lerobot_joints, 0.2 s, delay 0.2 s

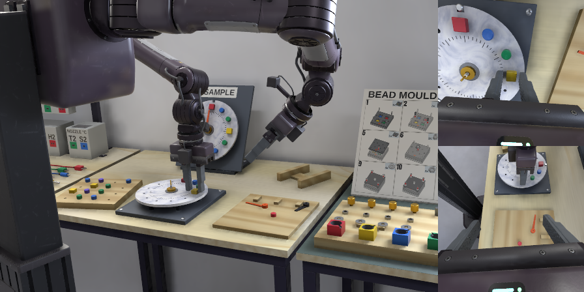R joints 81 60 -104 95 -60 37 13, 411 -189 189, -28 64 -72, 92 40 0, 110. L joints 75 15 -112 94 -65 -17 7, 372 22 59, 0 0 -100, 32 -95 0, 28. Torso joints 886. Base. Camera -530 -1083 571, 65 71 -27, 73 -68 -7
{"right_j1.pos": 81.2, "right_j2.pos": 60.5, "right_j3.pos": -103.5, "right_j4.pos": 95.2, "right_j5.pos": -59.8, "right_j6.pos": 37.0, "right_j7.pos": 13.5, "right_grip.pos": 100, "left_j1.pos": 74.7, "left_j2.pos": 14.9, "left_j3.pos": -111.8, "left_j4.pos": 94.1, "left_j5.pos": -65.1, "left_j6.pos": -16.5, "left_j7.pos": 6.8, "left_grip.pos": 25, "t1.pos": 886.4, "forward.pos": 0.0, "left.pos": 0.0, "turn_left.pos": 0.0}

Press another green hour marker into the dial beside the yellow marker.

{"right_j1.pos": 81.2, "right_j2.pos": 60.4, "right_j3.pos": -103.5, "right_j4.pos": 95.3, "right_j5.pos": -59.7, "right_j6.pos": 36.9, "right_j7.pos": 13.6, "right_grip.pos": 100, "left_j1.pos": 77.7, "left_j2.pos": 23.2, "left_j3.pos": -109.7, "left_j4.pos": 105.6, "left_j5.pos": -69.0, "left_j6.pos": -17.3, "left_j7.pos": 13.8, "left_grip.pos": 25, "t1.pos": 886.3, "forward.pos": 0.1, "left.pos": 0.1, "turn_left.pos": 0.0}
